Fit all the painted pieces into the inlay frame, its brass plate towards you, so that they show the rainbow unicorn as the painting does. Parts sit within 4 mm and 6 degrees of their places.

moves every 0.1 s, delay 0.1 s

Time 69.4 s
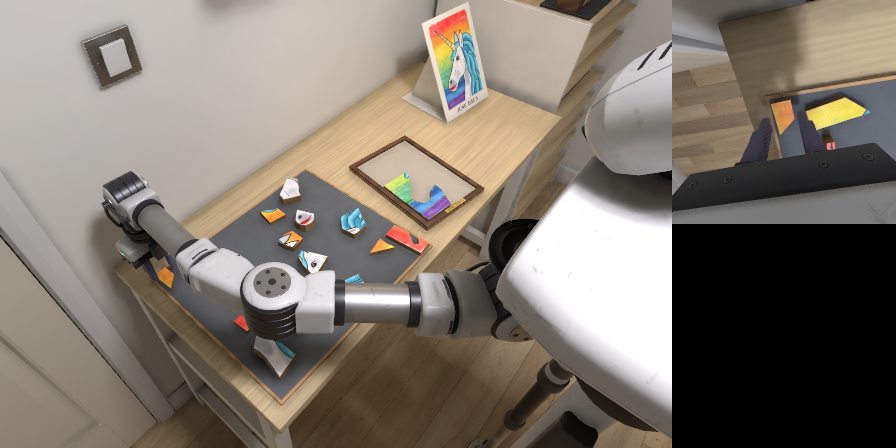C547 R407699399499600499561502579037e478640342

R500511499
R500510500
R500508500
R500505500
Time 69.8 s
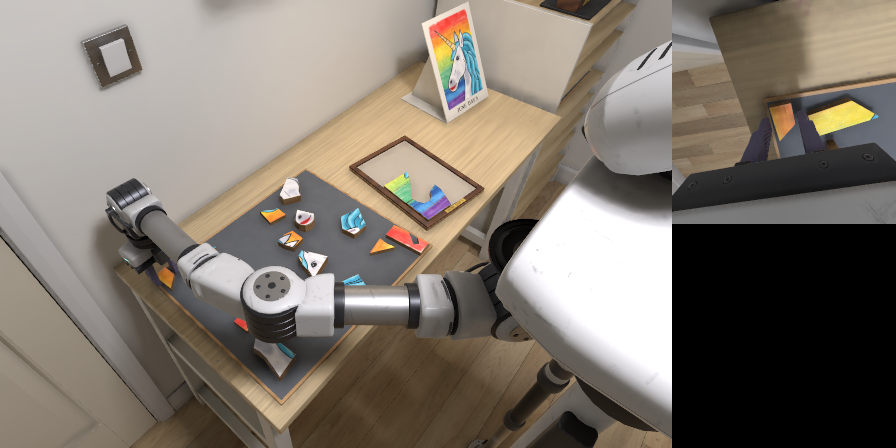C547 R407703399499600499561502579037e478642342

R500503500
hold
R500500500500500500463
hold
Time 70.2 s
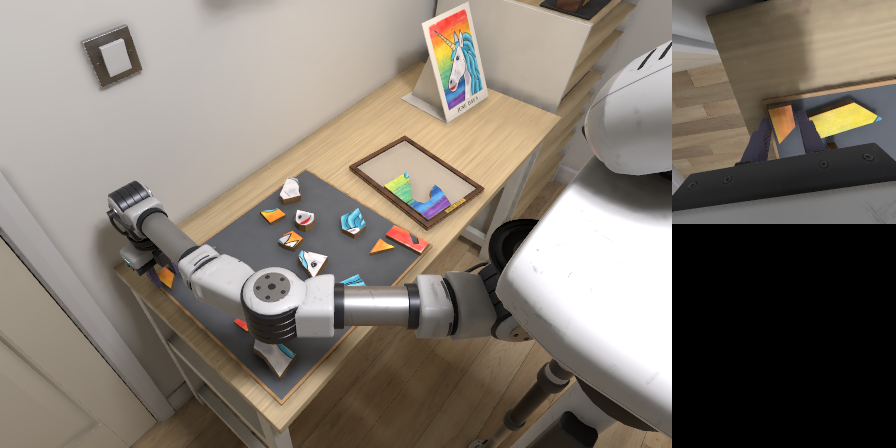C547 R407704399499600499561502579037e478643342

hold
hold
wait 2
R500498500
R500496500
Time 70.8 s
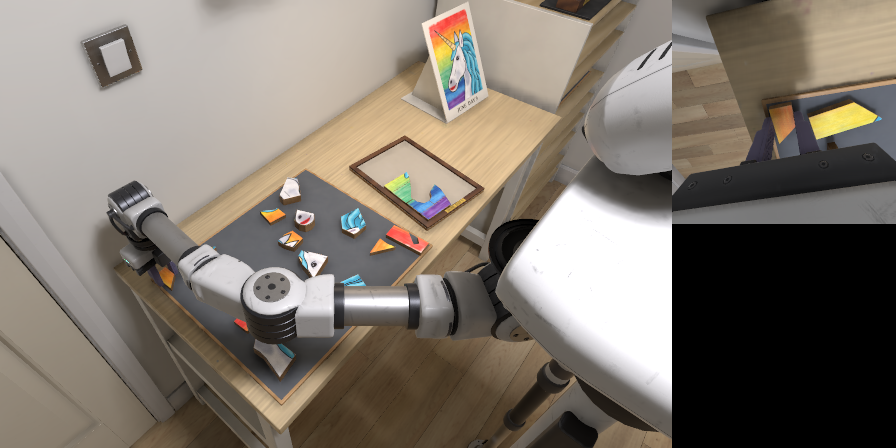C547 R407704399499600499561502579028e478643342

R500490500
R501485500
R503481503500499500500
R507482506500497500500
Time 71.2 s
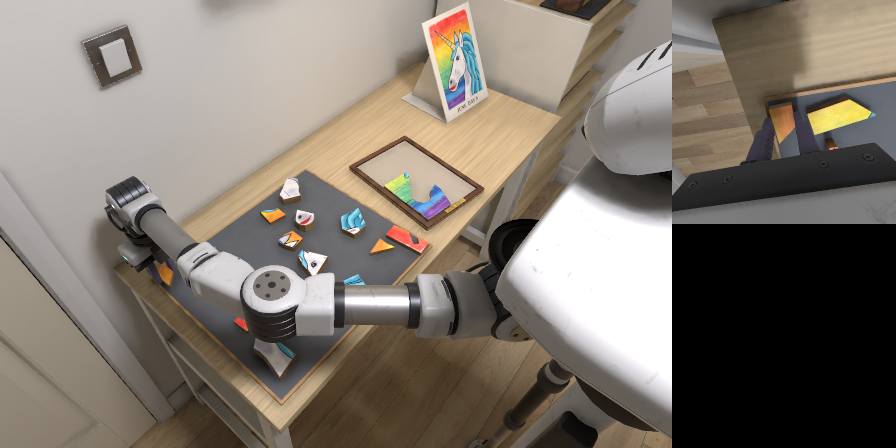C547 R408700399499600499561502579028e478641341

R515487511500495500500
R524493516500493500500
R534497524500490500500
R542499530500487500500
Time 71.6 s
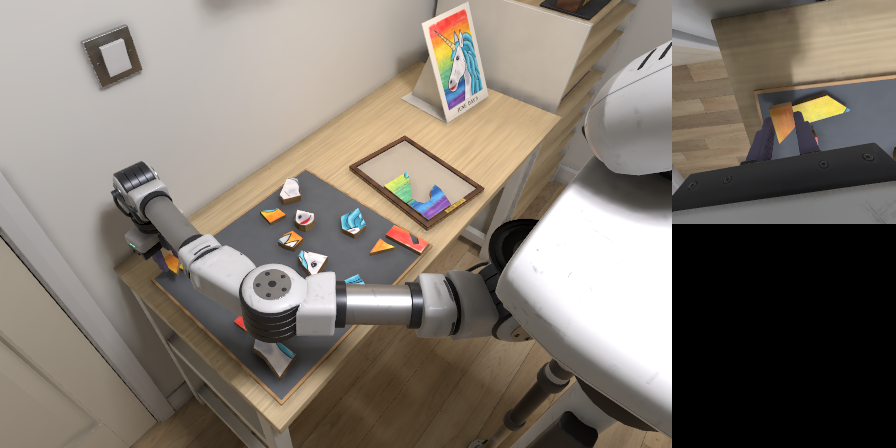C547 R413695403499600499556502583028e479638339

R549499536500484499500
R554499539500482499500
R557499542500482499500
R558500542500482500500
